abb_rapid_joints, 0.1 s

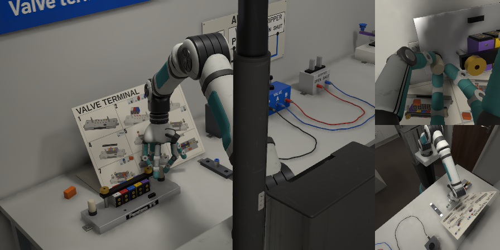R joints 17 46 81 7 65 -49, 619 -141 72, -17 17 -97, 88 47 -7, 19, tips 0 -17 147, 111 -36 131, 10 14 147, -11 15 147, -110 -36 131. Torso joints 726. Base. Camera -527 703 935, 68 -57 -45, -66 -75 -3
MoveAbsJ [17.1,46.0,81.1,7.3,65.3,-48.7], vmax, fine, tool0;
g_MoveTo 19.5;
Set_thumb [0.0,-17.3,146.9];
Set_index [110.5,-36.2,131.0];
Set_middle [10.4,14.2,146.7];
Set_ring [-10.5,15.0,146.8];
Set_little [-109.9,-35.8,131.1];
Set_torso [725.7];
Set_base [0.0,0.0,0.0];

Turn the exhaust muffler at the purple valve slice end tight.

MoveAbsJ [17.2,45.8,81.5,7.6,65.0,-47.3], vmax, fine, tool0;
g_MoveTo 3.7;
Set_thumb [0.0,-13.9,146.7];
Set_index [112.7,-37.0,128.8];
Set_middle [8.8,12.0,146.1];
Set_ring [-8.5,11.7,146.7];
Set_little [-112.3,-36.7,128.6];
Set_base [0.0,-0.1,0.0];
